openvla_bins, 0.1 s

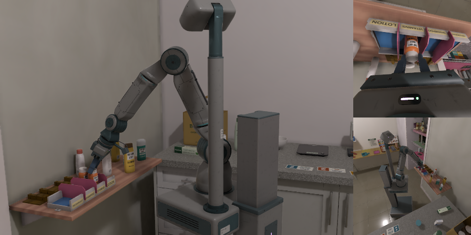R -350 214 1537, -48 85 22, -13 18 -98, 32. Base. Camera 1501, -2 -98 -17

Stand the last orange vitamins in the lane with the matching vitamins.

128 128 128 128 128 128 109 128 128 128
